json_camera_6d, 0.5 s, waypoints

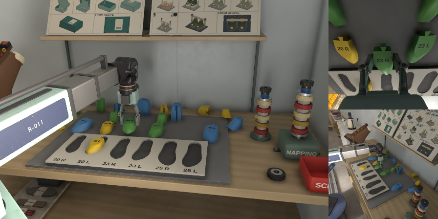R -138 49 1178, 2 93 37, 98 5 -18, 50. Base. Camera 532, -2 -93 -37
{"arm": {"position": [-0.138, 0.049, 1.178], "rotation": [0.182, -0.367, 0.912, 0.983, 0.046, -0.178], "gripper": 0.050}, "base": [0.000, 0.000, 0.000]}

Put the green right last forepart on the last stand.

{"arm": {"position": [-0.155, 0.088, 1.063], "rotation": [0.173, -0.361, 0.916, 0.985, 0.047, -0.168], "gripper": 0.039}, "base": [0.000, 0.000, 0.000]}
